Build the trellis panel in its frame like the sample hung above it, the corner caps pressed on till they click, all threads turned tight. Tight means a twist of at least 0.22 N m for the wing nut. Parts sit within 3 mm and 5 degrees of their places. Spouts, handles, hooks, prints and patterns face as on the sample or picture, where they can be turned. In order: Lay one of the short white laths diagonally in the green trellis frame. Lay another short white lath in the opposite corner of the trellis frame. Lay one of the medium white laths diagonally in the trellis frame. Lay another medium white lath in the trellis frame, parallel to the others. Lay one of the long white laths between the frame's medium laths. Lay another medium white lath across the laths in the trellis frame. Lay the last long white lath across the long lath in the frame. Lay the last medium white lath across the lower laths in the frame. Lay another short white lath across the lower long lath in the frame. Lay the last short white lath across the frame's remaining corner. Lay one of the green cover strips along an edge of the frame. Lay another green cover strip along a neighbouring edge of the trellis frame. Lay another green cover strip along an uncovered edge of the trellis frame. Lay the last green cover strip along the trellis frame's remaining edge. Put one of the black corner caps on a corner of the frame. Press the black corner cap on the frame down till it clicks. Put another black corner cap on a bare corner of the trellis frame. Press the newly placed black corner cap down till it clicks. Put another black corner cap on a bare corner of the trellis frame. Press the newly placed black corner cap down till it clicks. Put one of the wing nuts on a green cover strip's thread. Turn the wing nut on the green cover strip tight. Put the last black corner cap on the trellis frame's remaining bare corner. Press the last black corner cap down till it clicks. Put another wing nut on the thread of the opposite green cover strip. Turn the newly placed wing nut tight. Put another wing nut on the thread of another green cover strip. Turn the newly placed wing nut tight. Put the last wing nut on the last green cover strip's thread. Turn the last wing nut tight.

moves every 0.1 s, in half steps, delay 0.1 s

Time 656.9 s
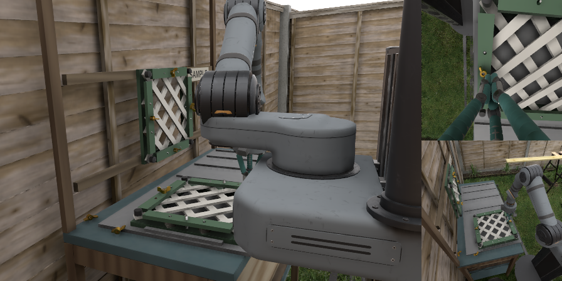C513 R529596503500600500411500454002e523472474

R548500480499464498500
R533500464500464500500
R515500452500464500500
R492500449499464498500
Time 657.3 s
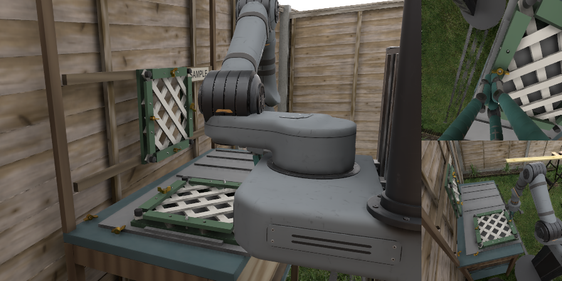C513 R539596501500600501428501431002e530471473

R474500454499462498500
R460500472497462500500
R453502492497464500500
R452502512497464500500
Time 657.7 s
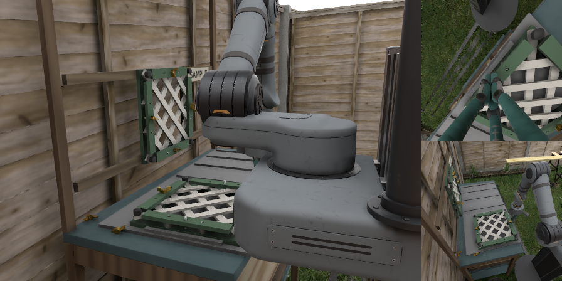C513 R535596492501600501450501413002e528468469

R458500531500462500500
R476500545501462502500
R498502551500464503500
R521500549501464502500
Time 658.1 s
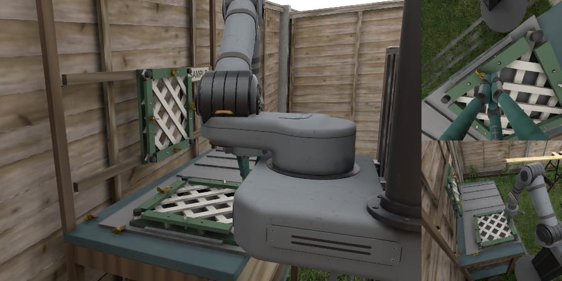C513 R527597496501600500476500403002e521469472

R540500538503464500500
R550500518503464500500
R549500496500462500500
R541500475502462499500
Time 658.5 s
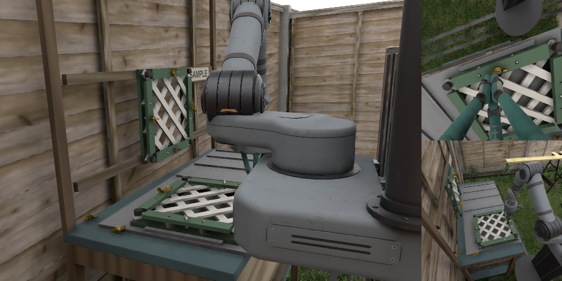C513 R533597504500600500504500400002e527471477

R527496463502466499500
R513482471499480498500
R502472489
R489482498
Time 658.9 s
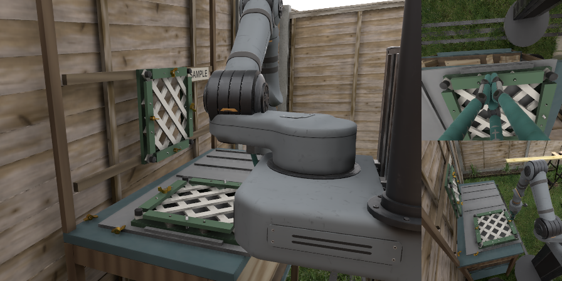C513 R539595498500600501527501404002e531468474

R476498498498500501540
R470504497500500500540
R470504497500500500540
R482504499500500500540
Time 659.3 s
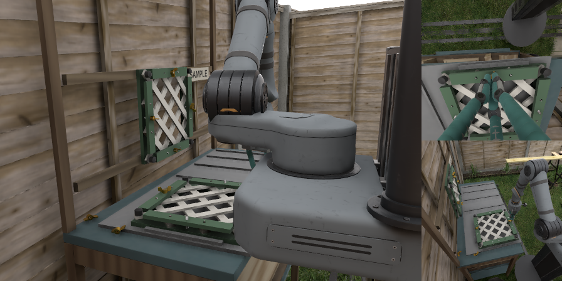C513 R535593498500600500528500404008e528466473

R494502499500500500534
hold
R500500500
hold
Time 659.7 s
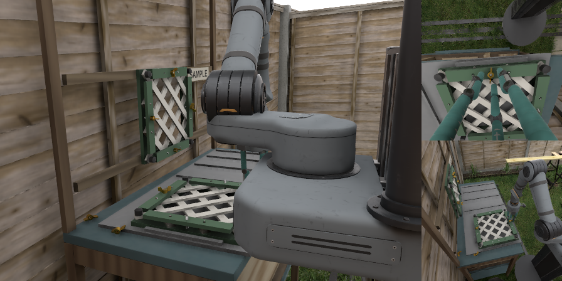C513 R533594497501600500528500404042e526466473

hold
R500500500500476500500
R500502500500454500500
R501512502500466500500
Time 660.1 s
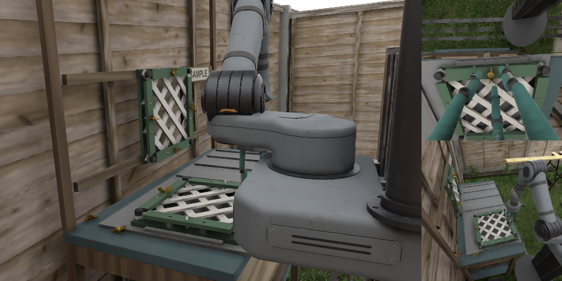C513 R533594497500600500535500406050e526466473

R501520502500488500485e503518510
R500524503e500520507
R500522500
R500514500
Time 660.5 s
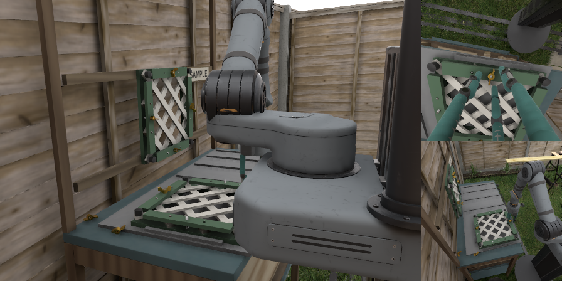C513 R533597498500600500549500413046e527469475

hold
hold
R500500500500500500465
hold
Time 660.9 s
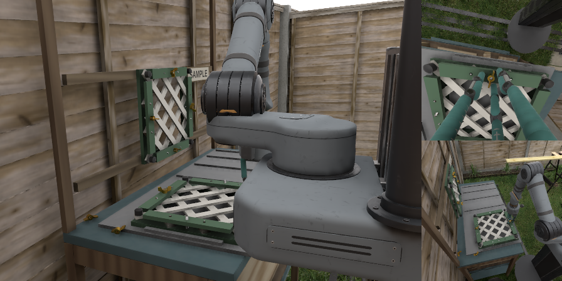C513 R533599498500600500549500413035e527471476

R500500500
hold
hold
hold
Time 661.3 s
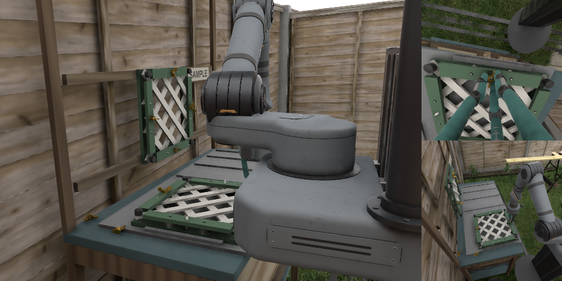C513 R533599498500600500549500413019e527471476

hold
hold
hold
hold
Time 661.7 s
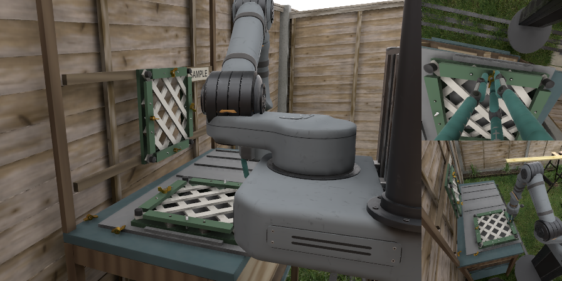C513 R533599498501600501549500413017e527471476

hold
R499498498500544500500
R499500498501588502500
R500500500500604503500
R500498500500604503500
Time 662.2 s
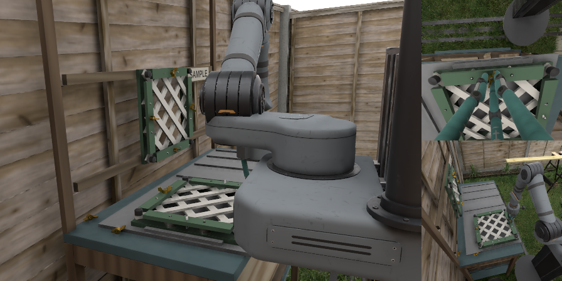C513 R533599498501600501518501402017e527471475

R500498500500604503500
R499498498501604502500
R500498500501604502500
R498498501501604502500
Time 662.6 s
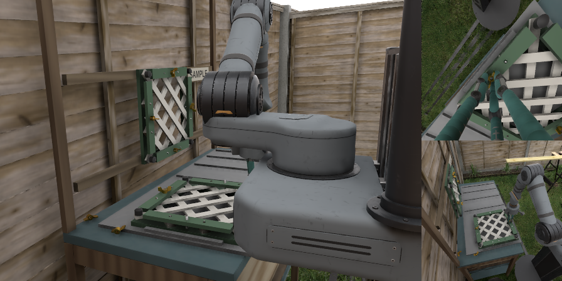C513 R533599498501600500443501418017e526472474

R498498501501604502500
R498498501503602500500
R498498501503604500500
R498498501503604500500
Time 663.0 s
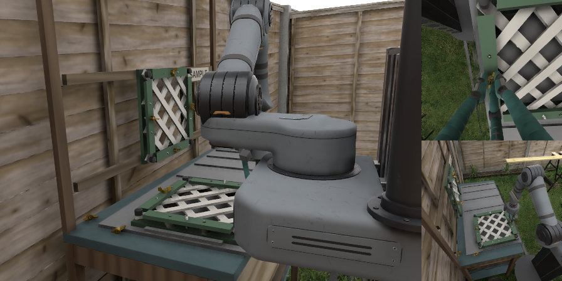C513 R533599498501600499402501482017e525473473

R498498501503604500500
R498498501503604500500
R498498501504604499500
R498498501504596499500
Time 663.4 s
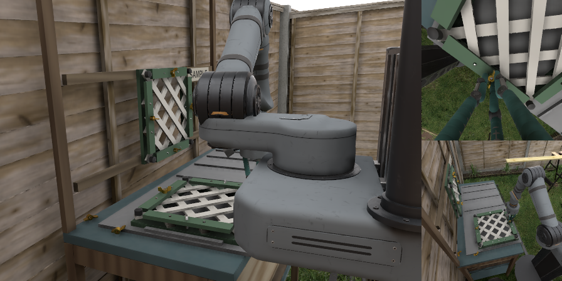C513 R533599498500600499418501558017e526474471

R500498503502560499500
R500498503502522499500
hold
hold
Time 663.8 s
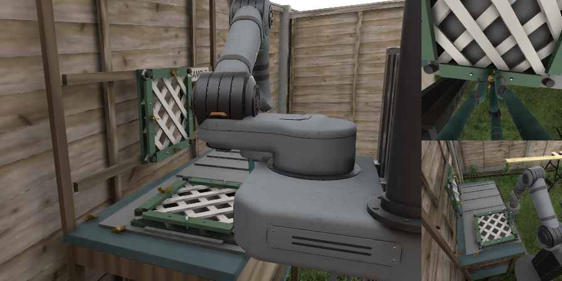C513 R533599498500600500453500588017e525474470

R500498503502534499500
R500498503502570499500
R498498501502584499500
R500498500502584499500
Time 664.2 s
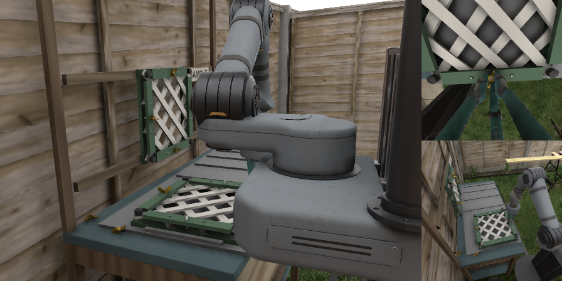C513 R533599498500600500478500597017e525475470

R500498500502584499500
R500498500502578499500
R501498502502550499500
hold
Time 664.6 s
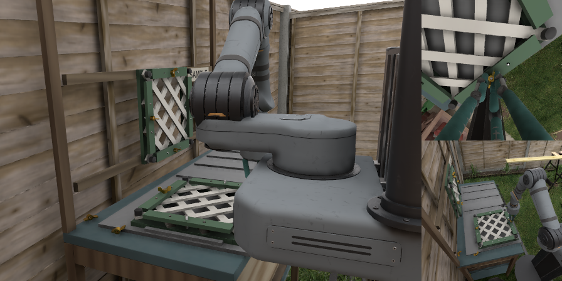C513 R533599498500600500538500592017e525475469

hold
hold
R501498502502536499500
R500498500502572499500
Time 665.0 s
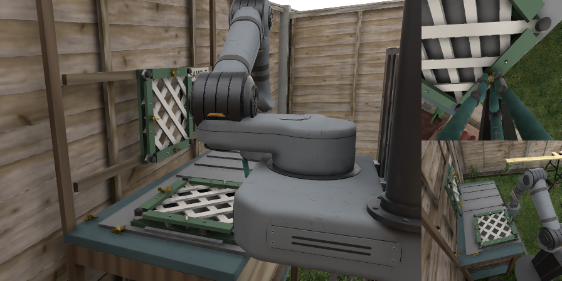C513 R533599498500600500548500588017e525475469

R500498500502584499500
R500498500502586499500
R500498500502586499500
R500498500502580499500
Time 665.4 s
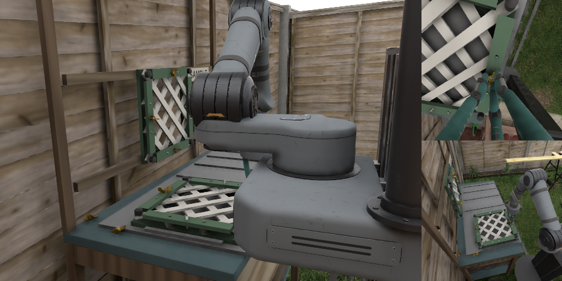C513 R533599498500600500587500550017e525475468

R501498502500550500500
R502498503499524498500
hold
R502500503500512497500
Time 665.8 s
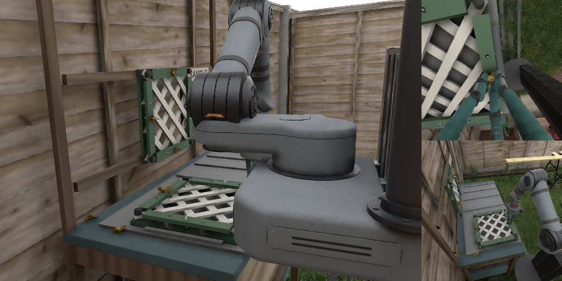C513 R533599497499600500598501519019e525476467

hold
hold
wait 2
R504498505500512497511
hold
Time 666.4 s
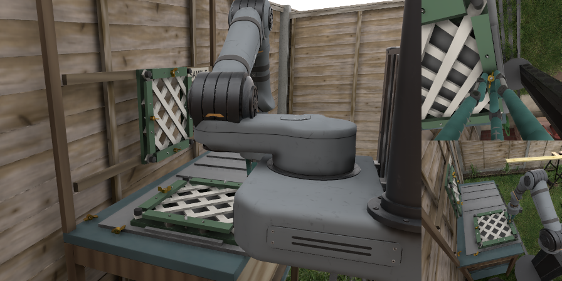C513 R533599497499600500598501519019e525476467

hold
hold
hold
hold
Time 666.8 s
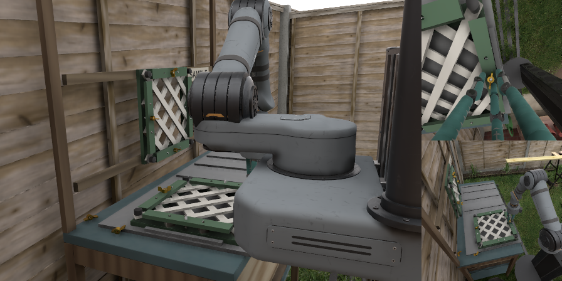C513 R534599498500600501599500514030e525476467

R499488498
R497474500
R497458500500498500500
R492450499500496500500
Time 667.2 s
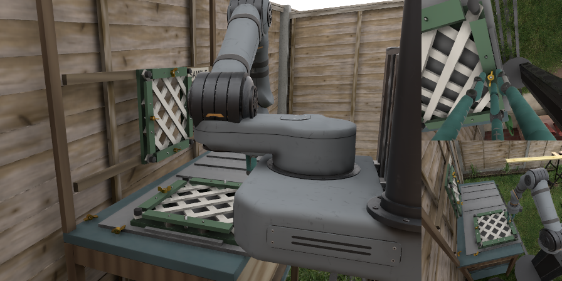C513 R533595498500600501599500514030e524474466

R468458494500484500500
R443476490498470501500
R430490489497464500500
R430498489499462498500
